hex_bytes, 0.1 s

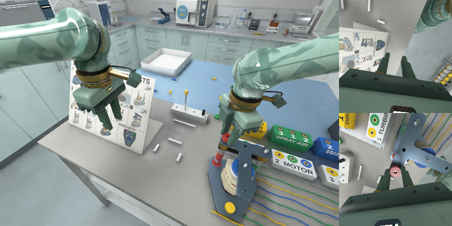R 176 342 276, -1 100 0, 23 0 -97, 29. L -157 284 286, 0 100 0, -36 0 -93, 32. Base. Head 0 42. Camera 514, 0 67 74, 100 0 0

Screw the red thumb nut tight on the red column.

800800800800800800A53800800800800800800B57800800800800800
